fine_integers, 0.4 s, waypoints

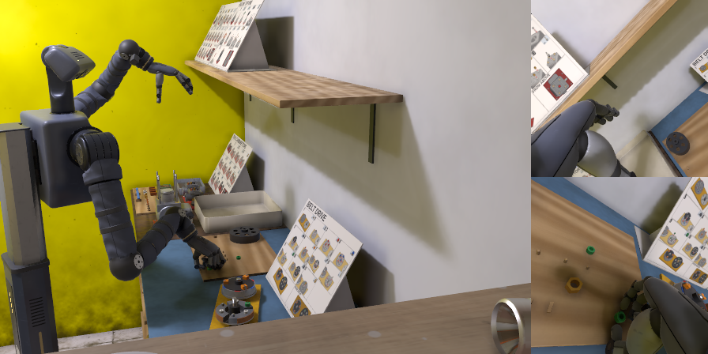R 420 -220 805, 0 0 -100, 71 -71 0, 14, tips 17 26 107, 18 67 107, 6 43 75, -10 40 66, -21 39 59. L 470 71 1373, 25 -6 -97, -85 46 -24, 96, tips 15 12 123, 21 -106 124, 4 -106 125, -13 -107 122, -28 -104 102. Camera -460 -1789 1609, 56 79 -26, 81 -58 -1
42000,-22027,80477,28979,12006,-13,1387,1739,2641,10658,1762,6730,10748,576,4326,7452,-952,3980,6553,-2124,3924,5938,46962,7101,137301,-15199,25229,-2620,9600,1508,1199,12309,2108,-10571,12422,399,-10625,12528,-1253,-10685,12156,-2815,-10441,10220

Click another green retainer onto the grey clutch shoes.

42024,-22045,80471,28986,12018,-9,647,1739,3141,10657,1763,6228,10749,571,4336,7472,-958,3987,6538,-2072,3949,5921,46945,7091,137296,-15195,25230,-2621,9600,1508,1199,12309,2108,-10571,12422,399,-10625,12528,-1253,-10685,12157,-2815,-10441,10220
